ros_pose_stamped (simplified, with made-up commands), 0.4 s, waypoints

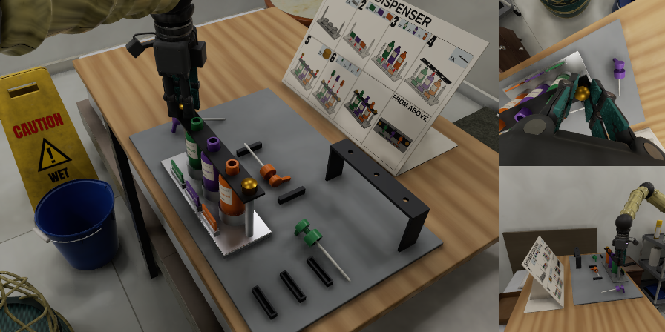R 684 20 153, 0 0 -100, 48 88 0, 22. Camera 592 -685 653, 22 69 -69, 95 -30 0
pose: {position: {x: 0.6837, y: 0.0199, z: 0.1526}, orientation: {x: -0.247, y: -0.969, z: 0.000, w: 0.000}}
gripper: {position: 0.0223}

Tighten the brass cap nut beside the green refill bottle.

pose: {position: {x: 0.6845, y: 0.0203, z: 0.1538}, orientation: {x: -0.631, y: -0.775, z: 0.000, w: 0.001}}
gripper: {position: 0.0114}
